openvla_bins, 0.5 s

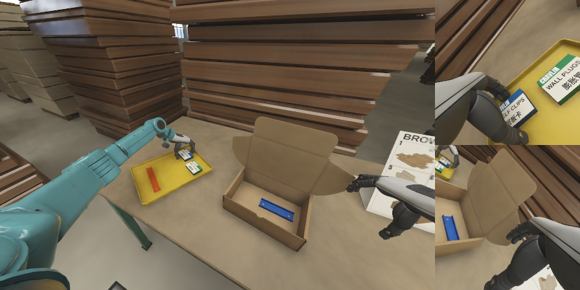R 355 151 342, 5 67 74, -4 -74 68, 88, tips 15 -4 125, 21 98 125, 4 99 125. L -171 47 771, 0 81 59, -78 37 -50, 72, tips 15 -3 124, 21 -90 126, 4 -90 125. Base. Head 24 37. Camera 1337, 0 -80 -59

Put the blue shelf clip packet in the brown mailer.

128 128 128 128 128 128 234 128 128 128 128 128 128 128 128 128 128 129 129 128 128 128 168 128 123 128 128 131 128 128 133 128 128 128 128 128 128
